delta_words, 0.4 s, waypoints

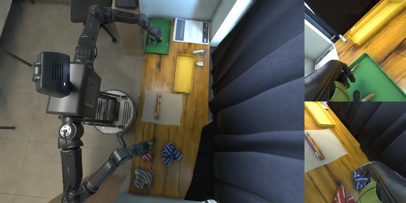R -63 971 -74, -1 100 0, 96 1 27, 96, tips 15 -12 123, 21 106 124, 4 106 125, -13 107 122, -28 104 102. L 27 1105 716, 1 100 0, -98 1 21, 10, tips 17 -29 106, 18 -65 108, 6 -43 74, -10 -40 66, -22 -40 59. Base. Camera 1922, 0 98 20, 100 0 0

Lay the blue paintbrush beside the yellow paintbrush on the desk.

R up 1 tipaway 0 L right 3 down 36 away 79 tipaway 0 open 1t500500501m500500500r500500500l501500500 B500500500
